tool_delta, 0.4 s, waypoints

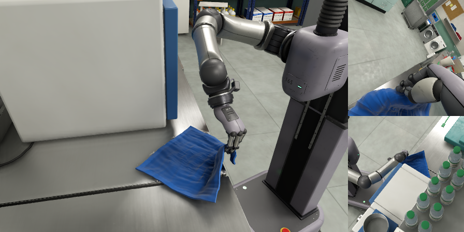R 150 483 512, -4 100 -7, 48 -5 -88, 0, tips 12 44 101, 19 42 105, 2 44 108, -11 39 102. Camera 1437, 0 60 80, 100 0 0

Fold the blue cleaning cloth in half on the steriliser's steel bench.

R497502502500500500500t507529477i496475485m504481489r500500500
